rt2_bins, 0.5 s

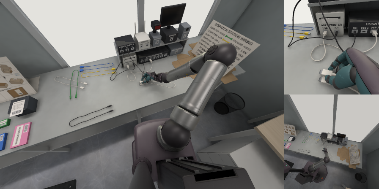R 539 81 33, -8 67 -74, 99 12 0, 4, tips 15 33 125, 15 60 126, 7 45 64, -10 42 57, -22 41 52. Base. Head -6 61. Camera 8 145 753, 48 -5 -87, -11 -99 0

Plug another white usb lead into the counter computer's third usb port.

0 124 97 174 127 129 73 255 129 136 124 130 120 123 128 128 128 128 129 127 128 128 128 128 128 128 128 128
